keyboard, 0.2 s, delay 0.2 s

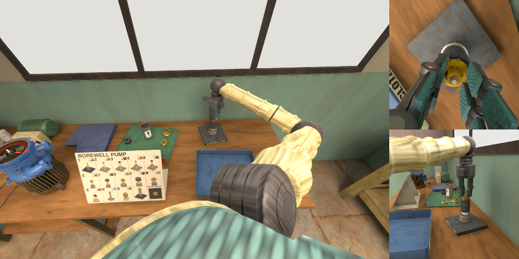R 126 668 764, 0 100 0, 67 0 75, 27. Base. Head -55 45. Camera 848, -1 72 70, 100 1 0

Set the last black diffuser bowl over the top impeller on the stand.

> a20 r27 s2 z34
